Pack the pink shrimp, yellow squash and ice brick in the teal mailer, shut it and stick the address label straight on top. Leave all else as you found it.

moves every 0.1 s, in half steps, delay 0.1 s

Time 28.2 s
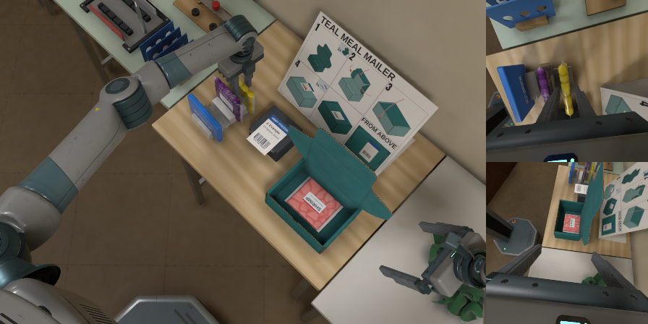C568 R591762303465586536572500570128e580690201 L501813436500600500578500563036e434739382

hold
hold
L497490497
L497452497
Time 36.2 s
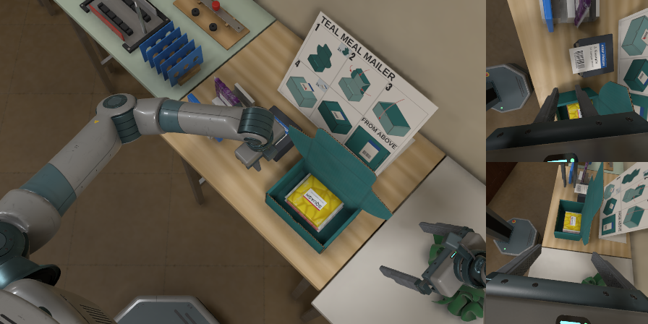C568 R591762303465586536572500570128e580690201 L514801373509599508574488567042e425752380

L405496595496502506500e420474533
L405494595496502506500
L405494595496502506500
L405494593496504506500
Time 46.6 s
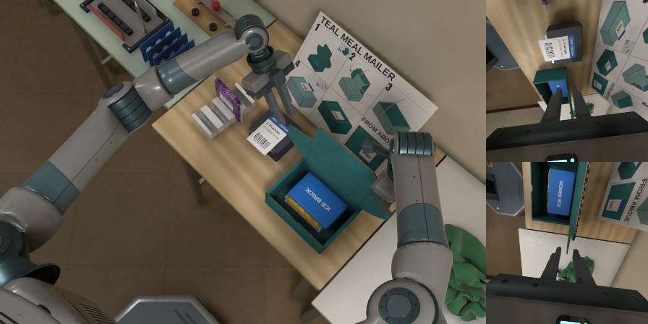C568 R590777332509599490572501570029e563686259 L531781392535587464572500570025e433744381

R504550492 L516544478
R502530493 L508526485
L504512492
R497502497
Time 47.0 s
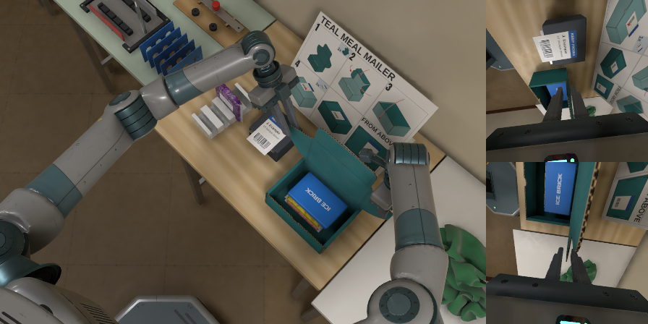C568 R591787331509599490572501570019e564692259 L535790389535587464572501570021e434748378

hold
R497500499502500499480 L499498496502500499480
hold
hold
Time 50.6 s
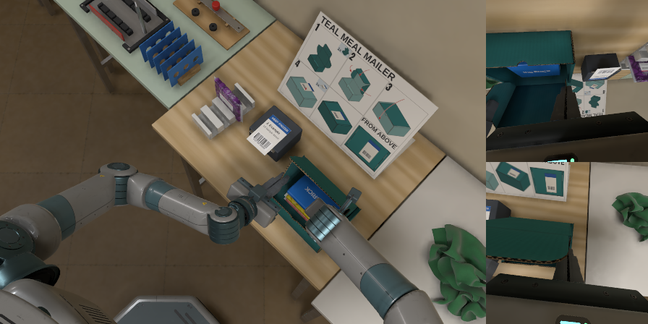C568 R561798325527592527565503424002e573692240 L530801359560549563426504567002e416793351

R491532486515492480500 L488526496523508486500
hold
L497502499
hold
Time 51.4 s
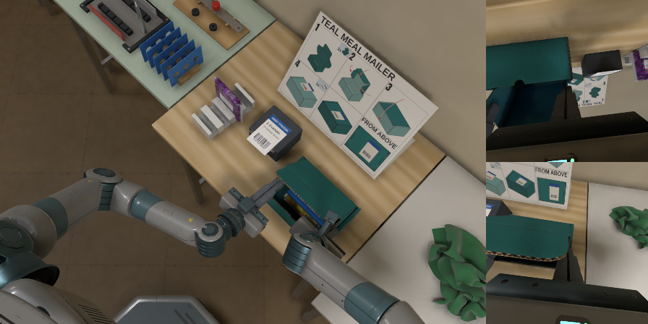C568 R560803323540583539569501427002e575701239 L527806358567532567429502571002e406797349

hold
R501502496
hold
R498494494498498501500
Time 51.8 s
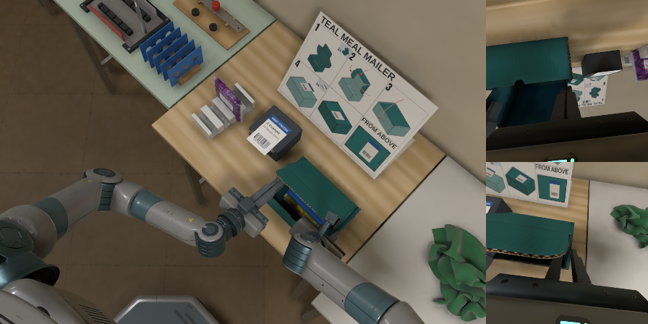C568 R559804323538584539569501428020e575701239 L527806358567532567429502571002e406797349

R485472475495486497500e509494472
R475450456487472494500e509472459
R483440449483462493500e514458441
R498444456482458491503e511462439
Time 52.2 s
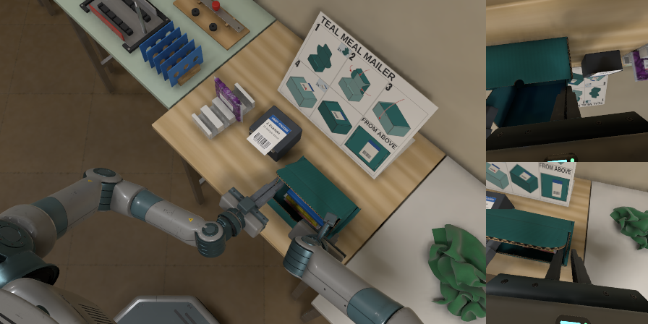C568 R558800319537585538574498433020e576699235 L527806358567532567429502571002e406796349

R516450465480456492500e511460437
R523454469480456492500e508464441
R528450476480456492500
R528444482480456492509e498458456
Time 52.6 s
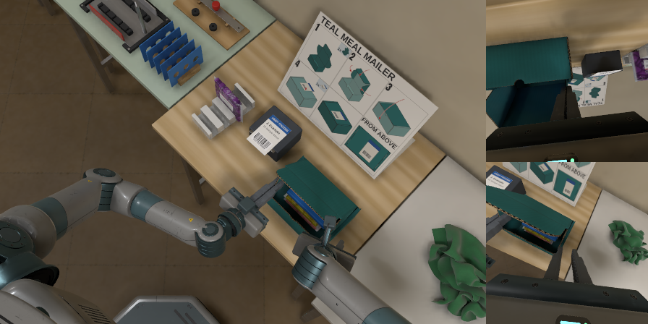C568 R559791313531587538589487455023e578692224 L527806358567532567429502571002e406796349

R525440492480456492500e494450468
R519436500481456494509e488446483
R514434510480458492500e484440501
R510430518482458491510e480438509
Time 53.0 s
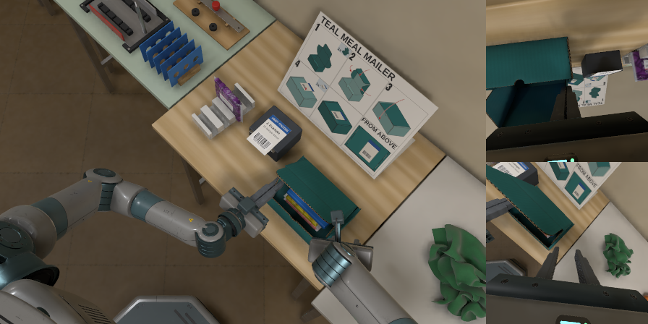C568 R564781311526590535596479482041e577683217 L527806358567532567429502570002e406796349

R506430525482458491500
R502432531480456492509
R495440535480456492500
R487450542480456492505
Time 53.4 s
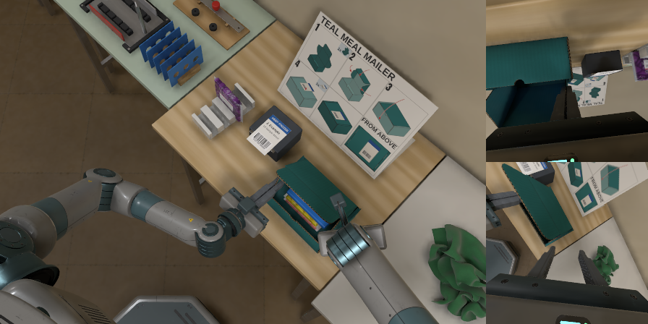C568 R566770315522592531596474510060e574673219 L527806358567532567429502571002e406797349

R475466557480456492500
R461482572482456491506
R447500587482456491500e464500613
R439514594482458491505e457508624
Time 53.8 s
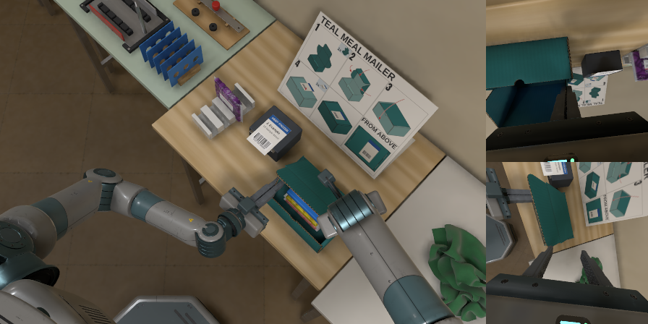C568 R562763324519595525588472538071e570668230 L528806358567532567429502570002e406797349

R434520598482458491500
R434522592483460493500
R454516564488472496500
R476508529495486497500
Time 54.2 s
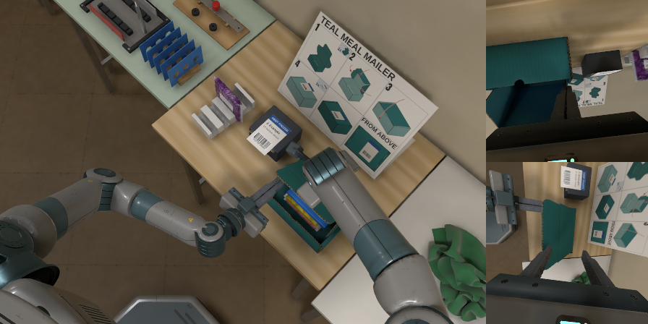C568 R551766341518596519574474562076e562670251 L527806358567532567429502571002e406797349

hold
R501498496
hold
R499500496
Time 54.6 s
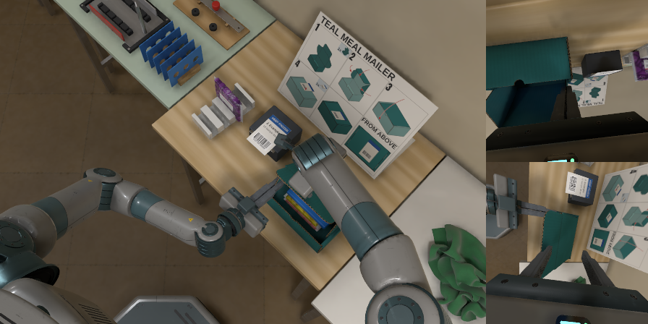C568 R548767345518597518569475568076e559672256 L527806358567532567429502571002e406797349

R492506490
R485516480500502500500
R476530472
R473542471
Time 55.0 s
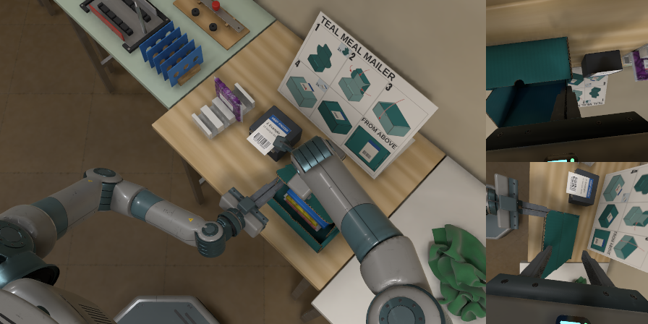C568 R547768344518597518570475567076e560672256 L527806358567532567429502571002e406797349

R474554473
R477564476500500500493e501526516
R484570482
R490572489500500500491
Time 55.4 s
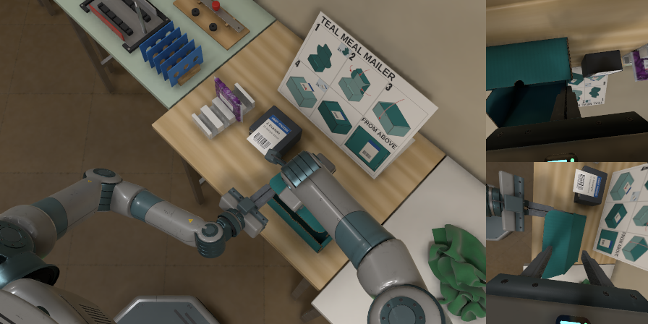C568 R543777340518597518570474567068e560674256 L527807358568531567429502571002e406797349

R498568494
R505556503 L501498497499500503514
R505538503
hold
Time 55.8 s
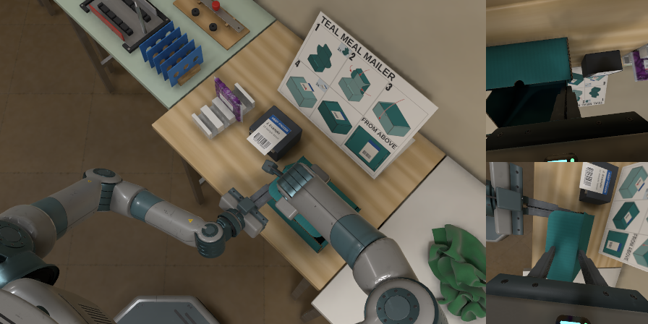C568 R542788339518597518570475567060e561681259 L527807358568531567429502571013e406797349

hold
R503502501 L494498496
R506510504 L478498480
R511516509499500498497 L459498461e480510490
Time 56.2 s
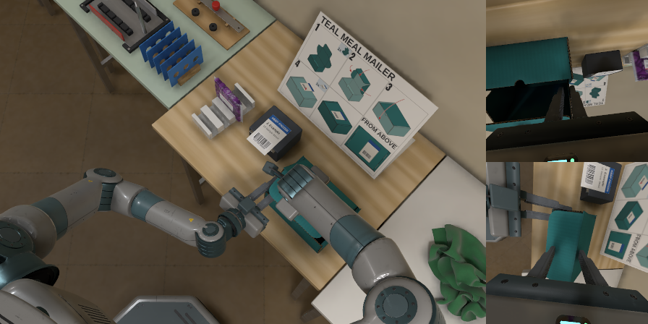C568 R543790339518597518570475567060e561682260 L527806358567533567429502571016e406797349

R518520515 L442498446e469516483
R518520517501500497500 L437498443503500501503e467516484
R511522509508500491500 L450492470512504511500
R499524498516500484500e501516504 L470484506522510522500
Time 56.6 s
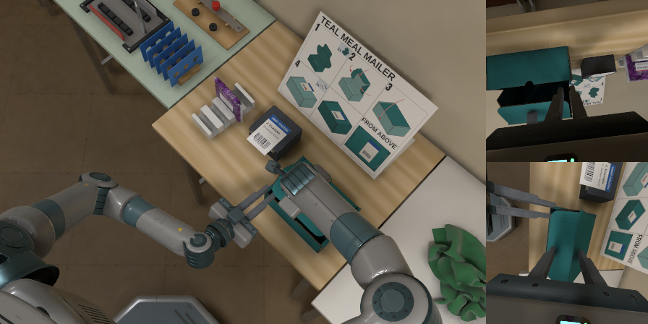C568 R545793341518597517570475567058e561685262 L519806350567533566429501571019e401799347

R492526490520500478500e503520503 L485476532528516528500
R491526491522500478497e507534502 L491476541530518532503
R491526491522500478508e509540501 L490480546530518532500
R491528491520500478500 L489484548530516532500
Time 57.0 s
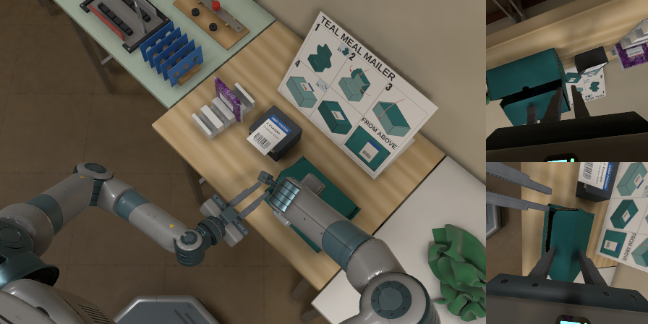C568 R544798340528592527567461563057e561688262 L515803353568533566437481575022e399794354

R491528491520500478500 L488492546530516532500
R491528491519500481510 L491500541530518532504
R488526489505500496505e506542500 L491504537530518532500e491452547
R485522486487500513500e513532487 L492506534530518532500e494452544
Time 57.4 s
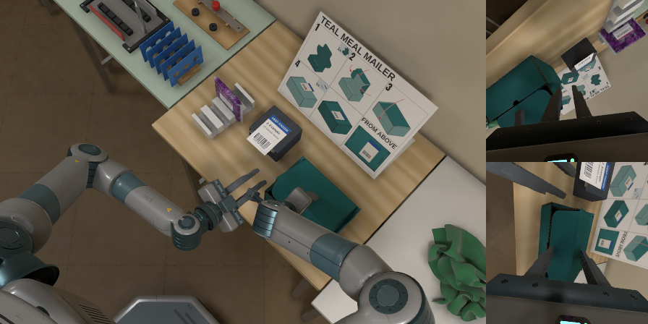C568 R543803339539584537561446558067e562695263 L513802361568535565451456575026e397786364

R481526481473500528500 L492508532530518532500e494454540
R477538476467498534500 L492510534530516532504e494458538
R477548476466498537497 L491512535530516532500
R475560477466498537500 L491514537530518532500
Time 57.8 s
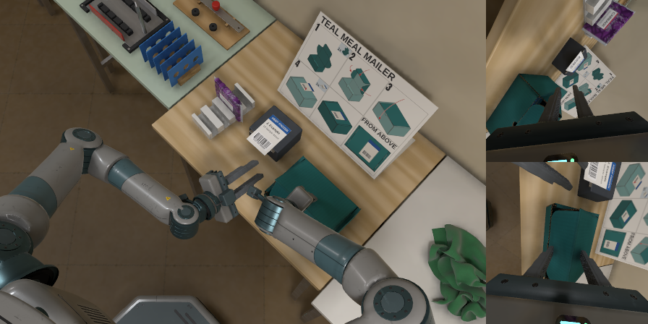C568 R542803338532590530565456561068e564697261 L512803367568536564470434569030e396778371

R478568480468500536494 L494518538530518532500
R478578480471500533500 L496518544530518532504
R503504503500500500500 L505500496494498496500
hold
